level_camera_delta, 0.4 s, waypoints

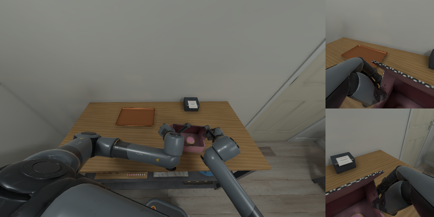R 250 547 335, -33 84 42, 83 5 56, 2, tips 18 36 124, 25 59 126, 6 51 123, -13 51 120. L 54 549 356, 40 84 37, 73 -5 -68, 2, tips 18 -37 124, 25 -61 126, 6 -50 125, -13 -49 121. Base. Head 18 45. Camera 697, 0 71 71, 100 0 0

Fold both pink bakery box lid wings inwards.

R494533487519491498498t500512496i499488496m500500500r500499501 L502531486519509500498t499489497i499511497m500502498r500500500 B500500500
